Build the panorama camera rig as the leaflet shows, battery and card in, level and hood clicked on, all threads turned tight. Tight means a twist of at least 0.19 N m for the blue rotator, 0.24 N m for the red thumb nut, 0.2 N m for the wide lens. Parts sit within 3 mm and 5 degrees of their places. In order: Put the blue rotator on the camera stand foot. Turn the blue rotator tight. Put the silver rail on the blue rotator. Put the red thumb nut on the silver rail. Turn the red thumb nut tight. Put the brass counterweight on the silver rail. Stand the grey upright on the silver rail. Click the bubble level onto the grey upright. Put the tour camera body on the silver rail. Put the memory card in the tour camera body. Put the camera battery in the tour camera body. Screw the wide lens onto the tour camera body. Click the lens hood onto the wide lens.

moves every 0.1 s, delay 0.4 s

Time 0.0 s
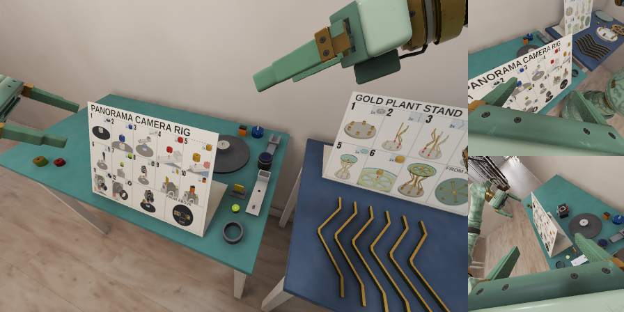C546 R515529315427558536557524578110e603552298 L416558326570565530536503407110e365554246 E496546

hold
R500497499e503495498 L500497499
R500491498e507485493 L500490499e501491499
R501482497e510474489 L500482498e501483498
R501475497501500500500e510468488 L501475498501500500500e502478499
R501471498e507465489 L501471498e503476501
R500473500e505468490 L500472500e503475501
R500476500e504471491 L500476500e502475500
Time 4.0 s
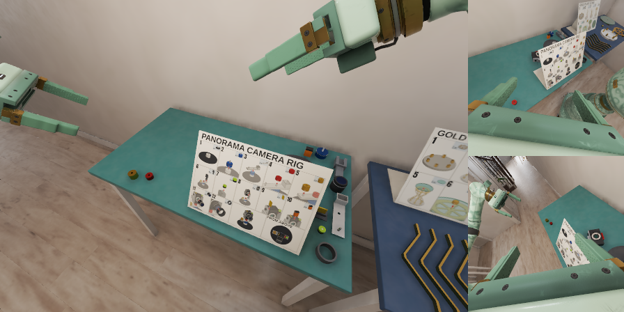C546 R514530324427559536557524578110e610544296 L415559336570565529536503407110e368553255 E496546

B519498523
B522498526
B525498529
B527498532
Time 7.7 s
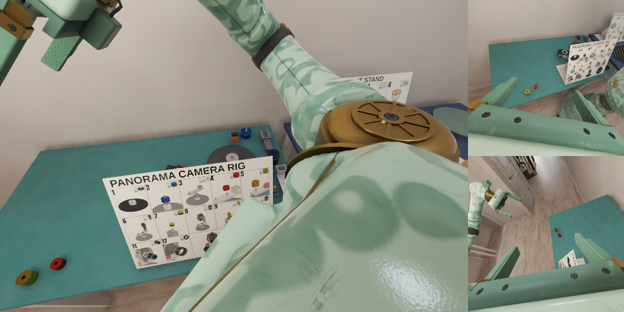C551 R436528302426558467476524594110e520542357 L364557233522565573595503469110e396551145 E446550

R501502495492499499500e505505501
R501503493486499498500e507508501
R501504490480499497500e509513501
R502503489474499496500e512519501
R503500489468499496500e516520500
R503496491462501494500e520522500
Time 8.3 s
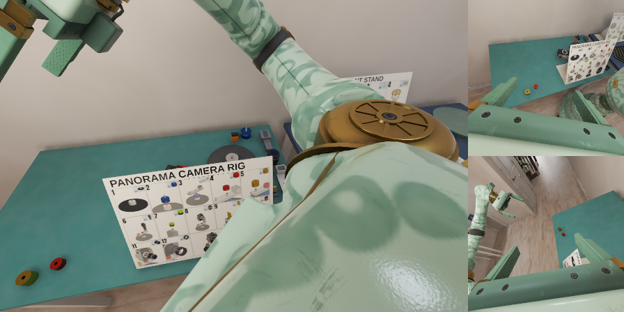C551 R437529300427555459476535591110e521544358 L364557233522565573595503469110e396551145 E446550

R502491497456503493500e521523498
R499487505451505491500e524523497
R497486516446508489500e528521496
R494486530443511488500e530519495
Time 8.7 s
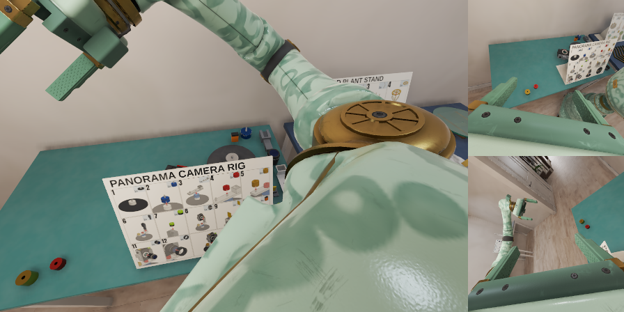C551 R437529296431537438480572566110e527552358 L364557233522565573595503469110e396551145 E446550

R491491545441514486500e530519493
R488499559439516485500e530516492
R488512570439519485500e530513492
R491527579441522484500
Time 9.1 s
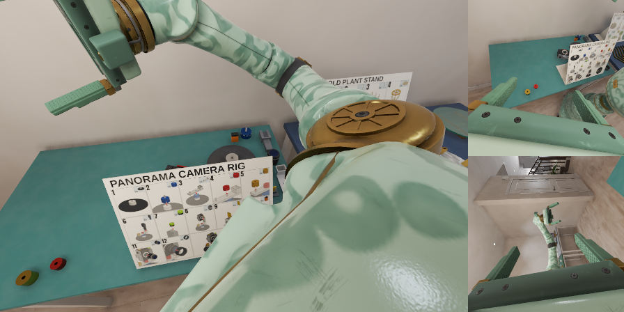C551 R436523303426497432497600499110e538560356 L364557233522565573595503469110e396551145 E446550

R496543583443524483500
R504556581446526483500
R512566575451527483500
R520571567456527484500
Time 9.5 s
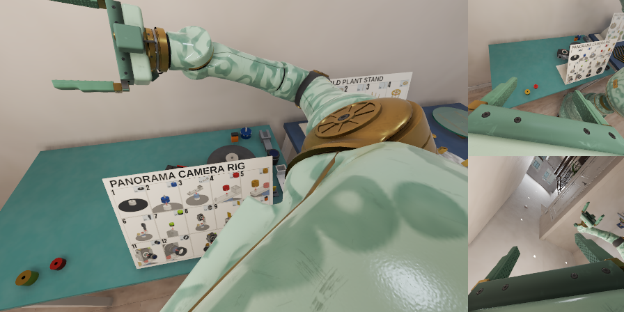C551 R431528331409471470506562422110e550566353 L364557233522565573595503469110e396551145 E446550

R526573556461526484500
R531570545467525485500
R532562534474522486500
R530552524479519488500
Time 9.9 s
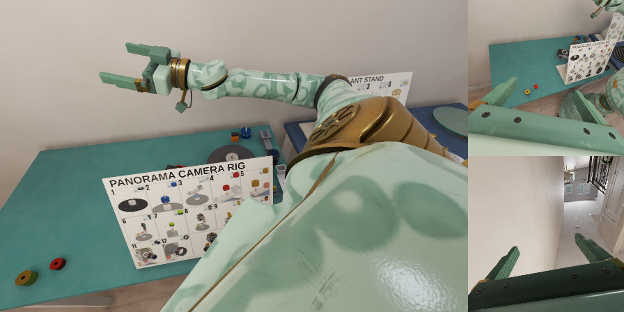C551 R435553362402491520480496402110e561565350 L364556233522565573595503469110e396551145 E446550

R526540516484515491500
R520528510489510493500
R512515506495506496500
R505505502498503498500
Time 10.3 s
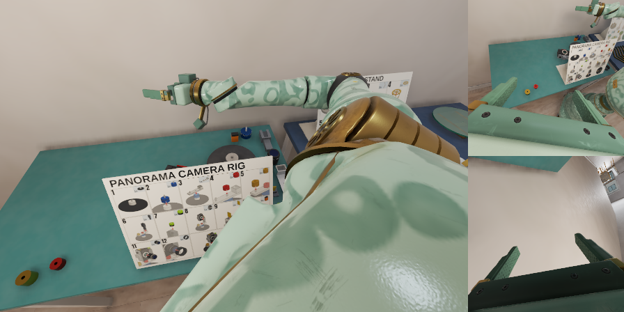C551 R447580378414523546448466422110e567563348 L364556233522565573595503469110e396551145 E446550

hold
hold
hold
R503502502500502499500
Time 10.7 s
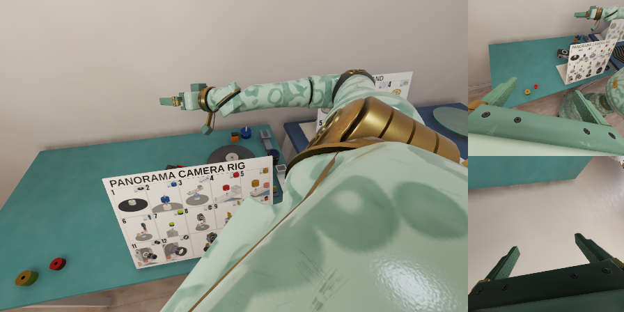C551 R453588381421533552438462431110e568562348 L364556233522565573595503469110e396551145 E446550

R507506504499504497492
R513511508498507495500
R519515512498510493489
R524519515497513491500
R527522517496515489492
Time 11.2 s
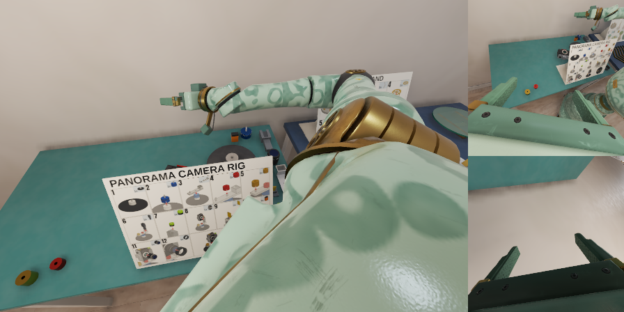C551 R453588381423535553437462433110e568562348 L364556233522565573595503469110e396551145 E446550

R528523517494515488500
R529523516493514488492
R529523516492513488500
R530524516492512488500
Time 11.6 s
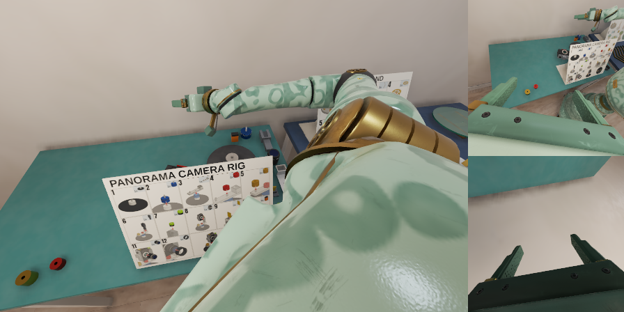C551 R461595387436545562423467445086e568561348 L364556233522565573595503469110e396551145 E446550

R530524515490512489500
R530524515489511489500
R530524515488510489500
R530525515487509489500
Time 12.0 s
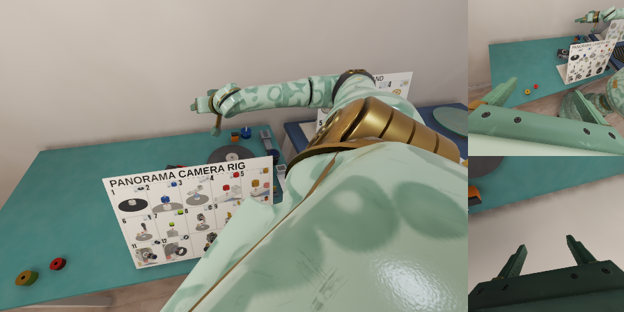C551 R473605394458561567410477464079e568562348 L364556233522565573595503469110e396551145 E446550

R530525514485509490500
R530524513484508491500
R530524513484506493500
R530524513484505494500
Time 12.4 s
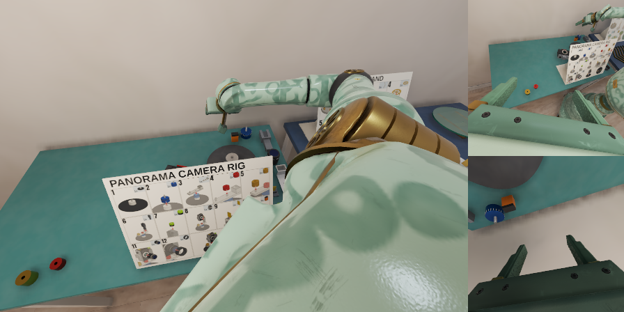C551 R485616400478576561403487481079e567562349 L364556233522565573595503469110e396551145 E446550

R529525513483504495500
R529524513482503495500
R526522512483503497500
R523518510485502498500
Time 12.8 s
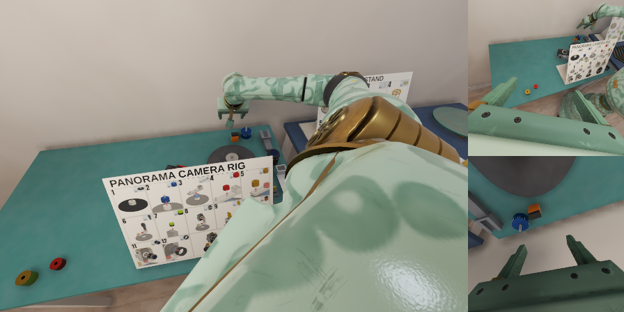C551 R498626406493590543400496492079e565564349 L364556233522565573595503469110e396551145 E446550

R517513507489501499500
R511508504493501499500
R506504502
hold
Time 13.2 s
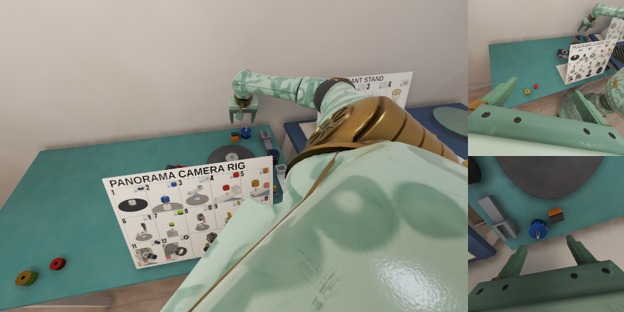C551 R509636411499598519400500497079e558569350 L364556233522565573595503469110e396551145 E446550

hold
hold
hold
hold
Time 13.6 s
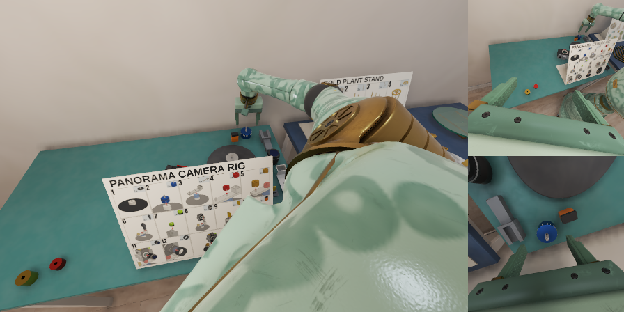C551 R513640413500599510400500498079e555570350 L364556233522565573595503469110e396551145 E446550

hold
R500504500
R499511501
R498519503
R498524504500500501500
R498525503
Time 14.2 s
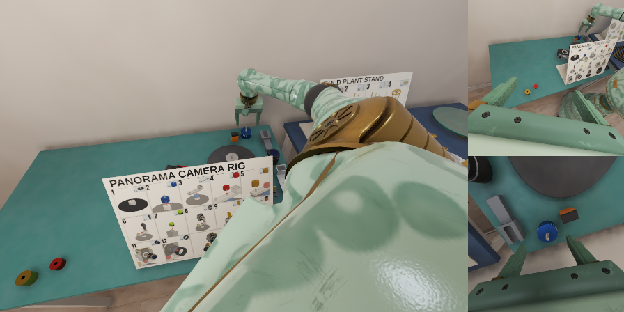C551 R513640413500599511400500498079e555571350 L364556233522565573595503469110e396551145 E446550

R499523502
R500521502
R501519502
R501514502
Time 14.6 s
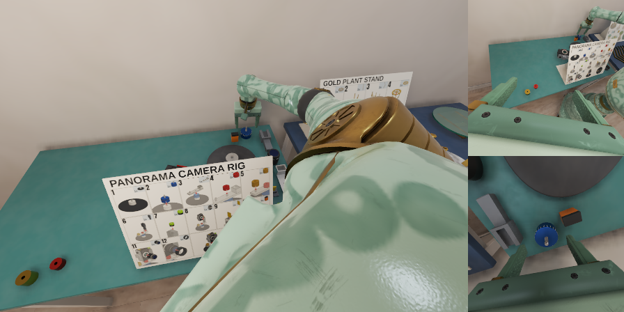C551 R512648414499599510400499498079e550576349 L364556233522565573595503469110e396551145 E446550

R500509501
hold
hold
hold
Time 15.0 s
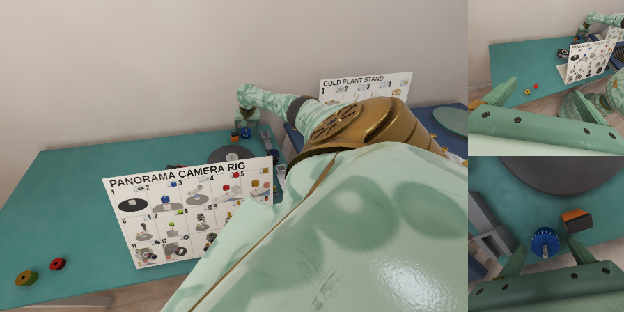C551 R512657415499599510400499498079e544579348 L364556233522565573595503469110e396551145 E446550

R501500500500500500466
hold
hold
hold
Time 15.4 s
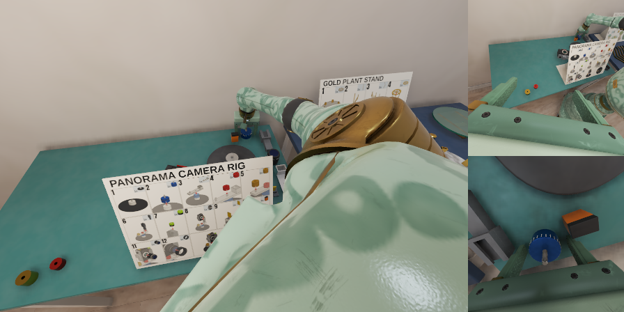C551 R511659415499599510400499498079e543580348 L364556233522565573595503469110e396551145 E446550

hold
hold
hold
hold
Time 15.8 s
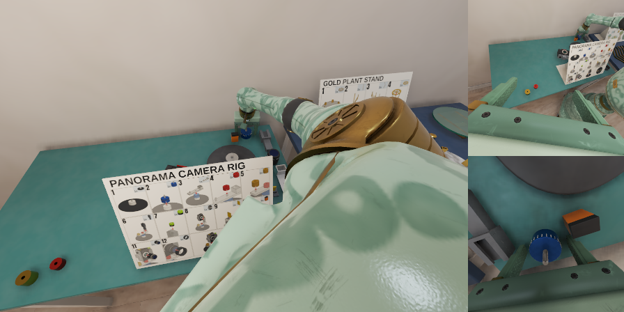C551 R512659415499599510400499498077e543580348 L364556233522565573595503469110e396551145 E446550

R500499499500500500491
hold
hold
R500499500
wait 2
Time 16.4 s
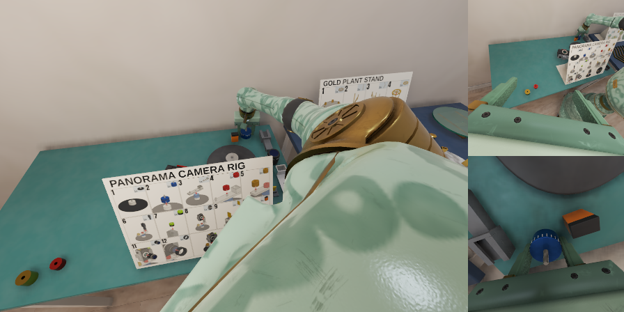C551 R512659415499599510400499498053e543580348 L364556233522565573595503469110e396551145 E446550

R500494500500499500500
R500488499500498500500
R498476496500494499500
R496465493499488499500
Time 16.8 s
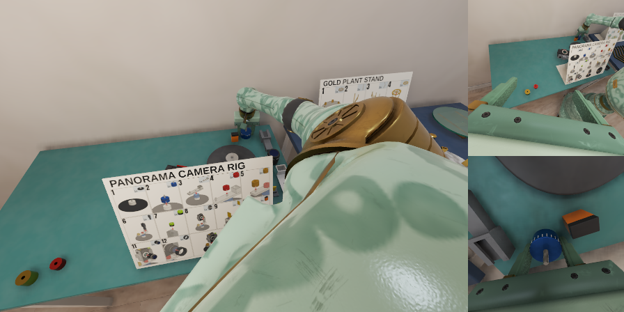C551 R511659415499599510400499498053e543580348 L364556233522565573595503469110e396551145 E446550

R493455490498481499500
R491449487497475499500
R489446484496470499500
R488446482496465499500
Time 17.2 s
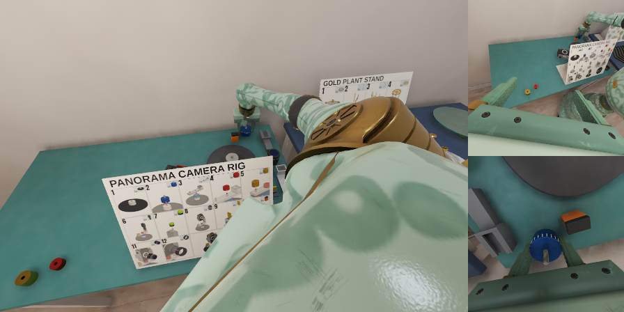C551 R511650414499599511401501489053e549576349 L364556233522565573595503469110e396551145 E446550

R487448479496460499500
R487451476496457499500
R487457474496453499500
R488463472496451499500
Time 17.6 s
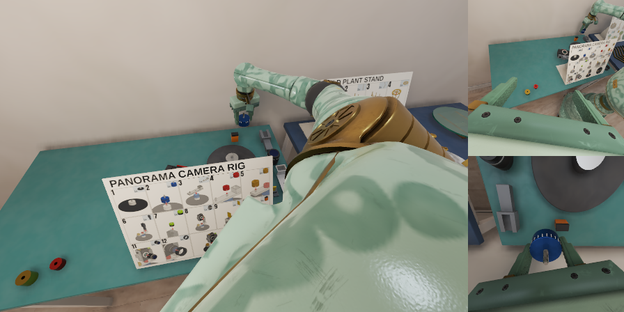C551 R506629407497600507414501449053e558567351 L364556233522565573595503469110e396551145 E446550

R489472471496450499500
R490480471496449500500
R491489470496449501500
R492497469497449501500
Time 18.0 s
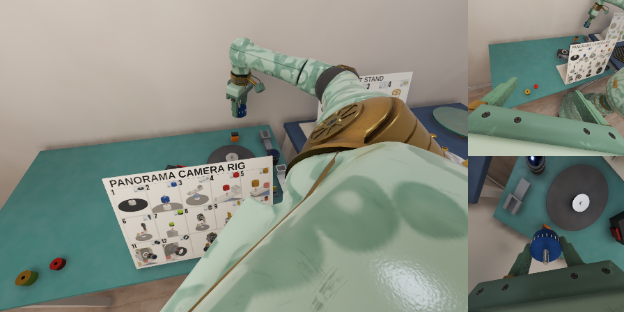C551 R501611397496600501463500407053e561560352 L364556233522565573595503469110e396551145 E446550

R494507469497448502500
R495516469497448502500
R497526469497450502500e502517494
R498533469497451502500e503523491
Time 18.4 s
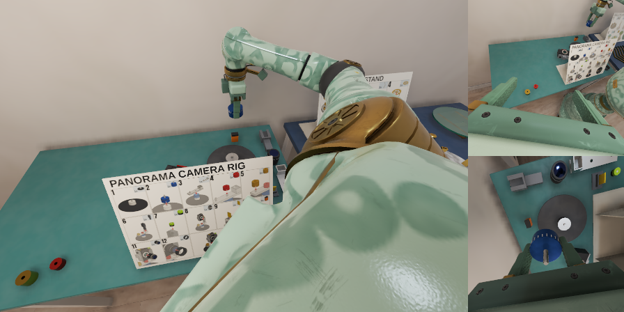C551 R498606384497600496534497406053e562558351 L364556233522565573595503469110e396551145 E446550

R500540471497454502500e502527489
R500545474498458503500
R501546478498464502500
R501541482499470502500
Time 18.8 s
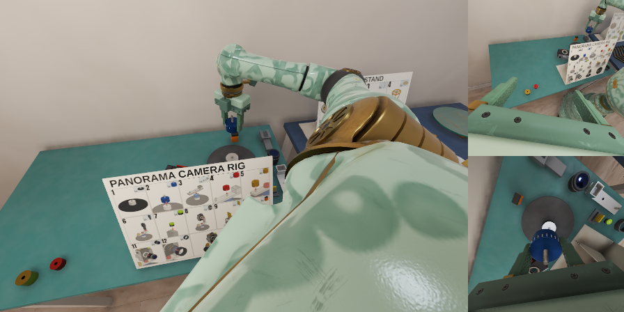C551 R496616372500600492589496454053e564565349 L364557233522565573595503469110e396551145 E446550

R501530487499479502500
R501519491500487501500
R501508496500494500500
hold
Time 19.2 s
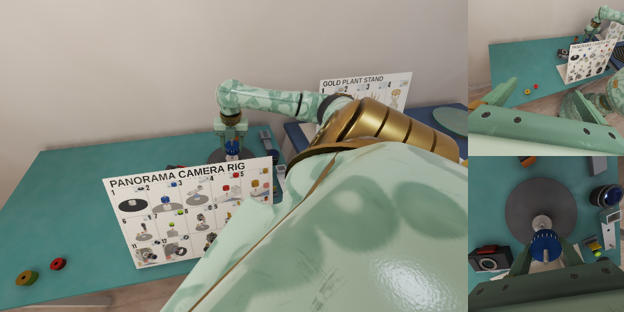C551 R496635363502599490600499505053e564577343 L364557233522565573595503469110e396551145 E446550

hold
R500499500
hold
hold
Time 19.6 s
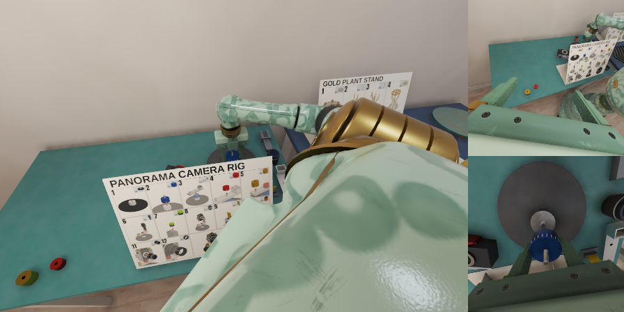C551 R497641360502599490598500517053e564580342 L364557233522565573595503469110e396551145 E446550

hold
R499500510499500501500
R499502519499500502500
R499502518499500502500
R499502512
R499503505
R500504501500500500500
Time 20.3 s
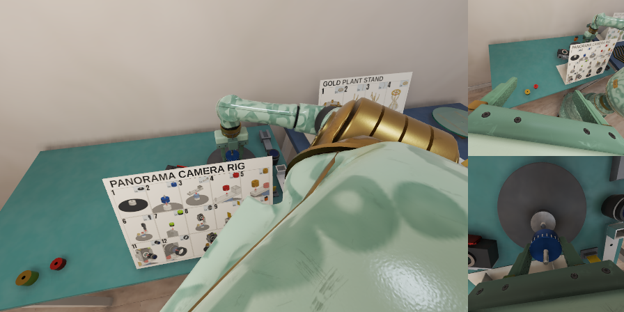C551 R496641363501599489598501517053e562581342 L364557233522565573595503469110e396551145 E446550

R500504500
R500504500
R500504500e498506497
R500504499
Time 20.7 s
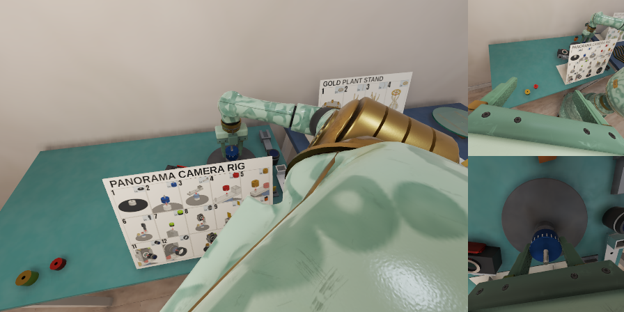C551 R496643367500599488598502518053e561582342 L364557233522565573595503469110e396551145 E446550

hold
R500501499
hold
hold
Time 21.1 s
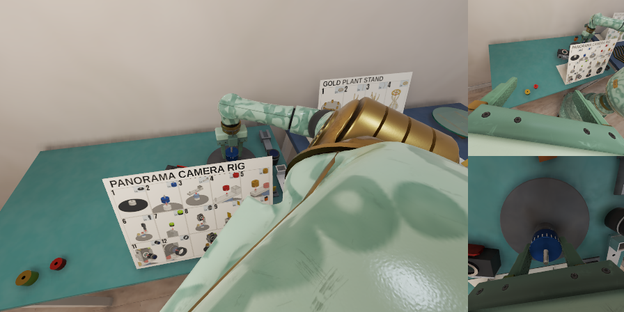C551 R496645368500599488598502518053e560584341 L364557233522565573595503469110e396551145 E446550

R499501499500521500500
R499501499500543500500
R498501499500554500500
R498501499500554500500e509499497
R498501500500554500500
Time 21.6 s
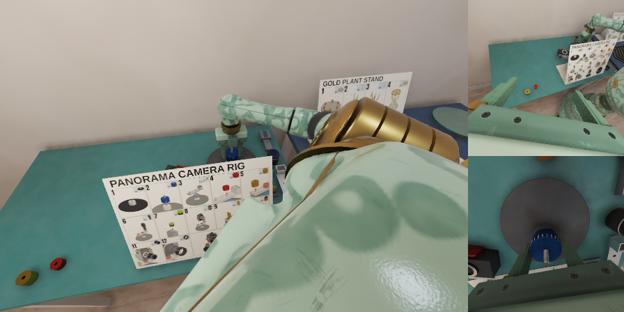C551 R496645368499599488600502507053e561584341 L364557233522565573595503469110e396551145 E446550

R498501500500554500500
R499501500499555500500
R499501500499555500500e506501496
R499501500500554500500
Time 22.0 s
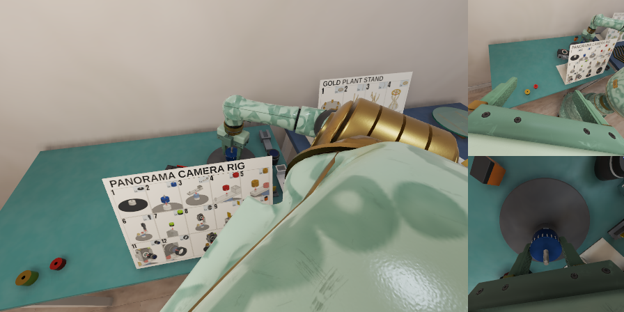C551 R495645368491599492576502436053e565582340 L364557233522565573595503469110e396551145 E446550

R499501501500554500500
R500501501500554500500
R500501501500554500500e499505497
R500501501500554500500
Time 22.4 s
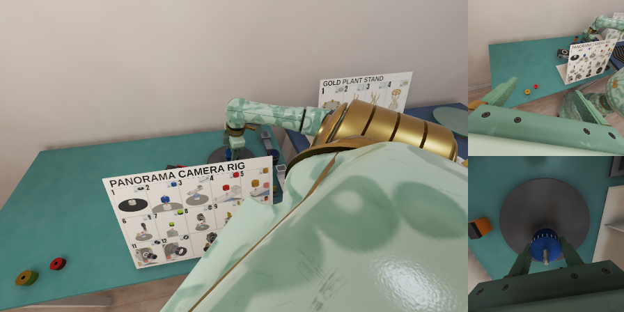C551 R495645369487599499508500400053e568581339 L364557233522565573595503469110e396551145 E446550

R500501500500554500500
R501501500500554500500
R501501500500554500500e492509498
R501501500500554500500
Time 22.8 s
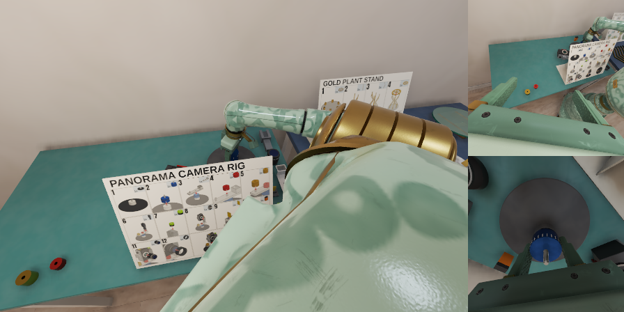C551 R495645369490599507436499423053e568582338 L364557233522565573595503469110e396551145 E446550

R501501500500554500500
R501501499500554500500
R501501499500555500500
R501501499500555499500e488506500
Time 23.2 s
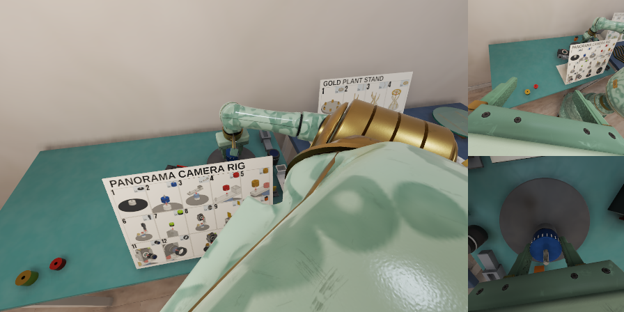C551 R496645369498599511400499491053e565585338 L364557233522565573595503469110e396551145 E446550

R501501499500551499500
R501501499500532500500
hold
R500501499500502500500
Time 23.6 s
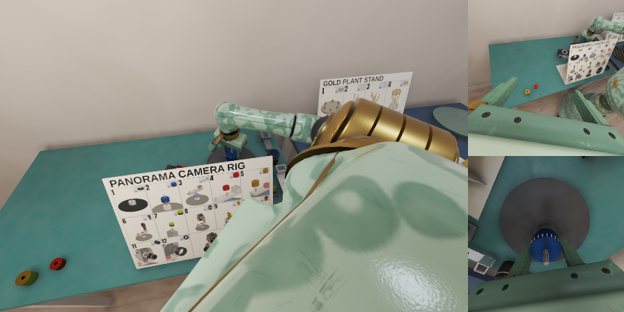C551 R496645369506599508423499564053e561587338 L364557233522565573595503469110e396551145 E446550

hold
hold
R500501500500499500513
hold
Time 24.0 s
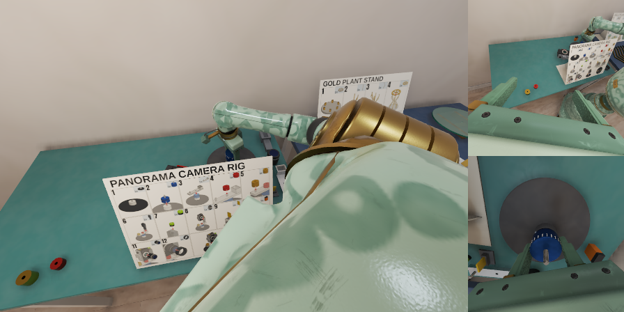C551 R496645369508599506444500583053e559587339 L364557233522565573595503469110e396551145 E446550

hold
hold
R500500499500496500500
R500500500499477500500
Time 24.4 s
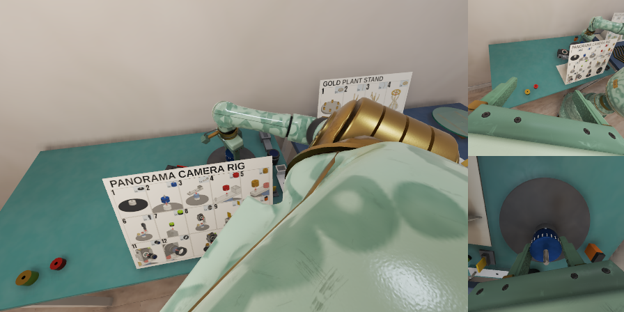C551 R496646369508599506444500583066e559587339 L364557233522565573595503469110e396551145 E446550

R499500501499455501500e507500497
R499499501499444501500
R499499500499442501500
R499499500499441500500e509496499
